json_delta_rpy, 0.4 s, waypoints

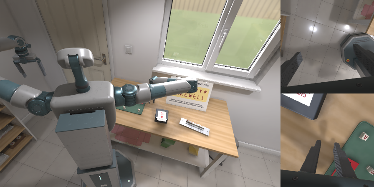R 389 -495 113, -1 -1 -100, 9 100 -1, 32. L 475 439 457, 0 0 -100, 0 -100 0, 128. Base. Camera -543 -174 1112, 72 -16 -67, -18 -98 4

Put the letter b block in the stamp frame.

{"right": {"position": {"x": 93.3, "y": 131.6, "z": -20.9}, "rotation": {"roll": 0.4, "pitch": -0.3, "yaw": -24.3}}, "left": {"position": {"x": -0.1, "y": 0.4, "z": -0.2}, "rotation": {"roll": -0.1, "pitch": 0.0, "yaw": 0.0}}}
